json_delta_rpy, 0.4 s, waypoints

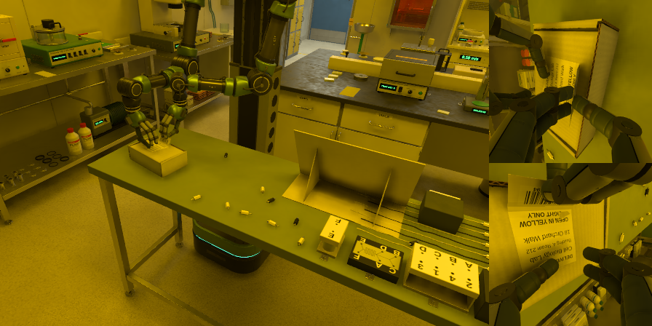R 527 -122 945, 6 64 -77, 7 77 64, 29, tips 0 -23 145, 12 23 147, -12 23 146. L 443 -115 949, 65 -7 -75, -75 9 -66, 0, tips 0 9 144, 12 -3 146, -12 -4 145. Base. Camera 1369 829 1608, -74 -43 -52, -53 85 4

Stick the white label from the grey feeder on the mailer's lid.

{"right": {"position": {"x": -0.3, "y": 0.3, "z": -3.0}, "rotation": {"roll": 0.1, "pitch": 0.2, "yaw": 0.0}, "grip": 0.31, "thumb": {"thumb_x": 0.0, "thumb_y": -10.0, "thumb_z": 3.0}, "index": {"index_x": 0.0, "index_y": -0.1, "index_z": 0.1}, "middle": {"middle_x": 0.0, "middle_y": 0.3, "middle_z": 0.1}}, "left": {"position": {"x": 2.0, "y": -0.4, "z": 10.7}, "rotation": {"roll": -0.1, "pitch": -2.6, "yaw": 0.0}, "thumb": {"thumb_x": 0.0, "thumb_y": -14.0, "thumb_z": -7.0}, "index": {"index_x": 0.0, "index_y": 10.6, "index_z": -4.9}, "middle": {"middle_x": 0.0, "middle_y": 10.7, "middle_z": -4.9}}, "base": {"forward": 0.0, "left": 0.3, "turn_left": 0.0}}
